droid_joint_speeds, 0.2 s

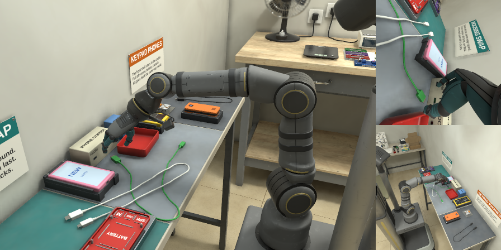R joints -26 -2 -21 100 22 41 -72, 518 79 904, 38 -24 -89, 54 84 1, 33, tips 13 8 105, 13 70 106, 6 37 62. Torso joints 304. Base. Camera 68 742 1377, 31 -83 -46, -94 -35 0

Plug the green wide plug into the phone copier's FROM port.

[0.01, 0.00, -0.01, 0.00, 0.01, 0.00, -0.02, 0.59, 0.000, 0.000, 0.000, 0.000, 0.000, 0.000, 0.000, 0.000, 0.000, 0.000, 0.000, 0.000, 0.00]
